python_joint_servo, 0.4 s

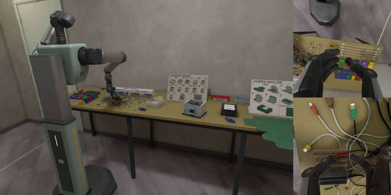R joints 84 10 -116 78 -62 -2 147, 544 -49 54, 3 -1 -100, 98 21 3, 42, tips 0 -31 145, 23 99 132, 0 29 147, -23 101 131. L joints 153 -16 146 133 31 27 80, 398 334 334, 1 1 -100, -1 100 1, 15, tips 0 17 144, 23 -15 146, 0 -16 146, -23 -15 146. Torso joints 830. Base. Camera -1001 -979 659, 89 31 -32, 31 -95 -4
right.servo_j([1.473, 0.175, -2.033, 1.354, -1.078, -0.027, 2.565])
right.gripper.move(0.042)
right.move_thumb(0.000, -0.031, 0.145)
right.move_index(0.023, 0.099, 0.132)
right.move_middle(0.000, 0.029, 0.147)
right.move_ring(-0.023, 0.101, 0.131)
left.servo_j([2.673, -0.281, 2.551, 2.322, 0.536, 0.474, 1.395])
left.gripper.move(0.015)
left.move_thumb(0.000, 0.017, 0.144)
left.move_index(0.023, -0.015, 0.146)
left.move_middle(0.000, -0.016, 0.146)
left.move_ring(-0.023, -0.015, 0.146)
torso.move(0.830)
base.move(0.000, 0.000, 0.000)

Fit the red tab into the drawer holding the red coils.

right.servo_j([1.459, 0.251, -2.010, 1.368, -1.011, 0.010, 2.500])
right.move_thumb(0.000, -0.030, 0.145)
right.move_index(0.023, 0.104, 0.128)
right.move_ring(-0.023, 0.103, 0.129)
left.gripper.move(0.016)
left.move_thumb(0.000, 0.018, 0.144)
left.move_ring(-0.023, -0.016, 0.146)
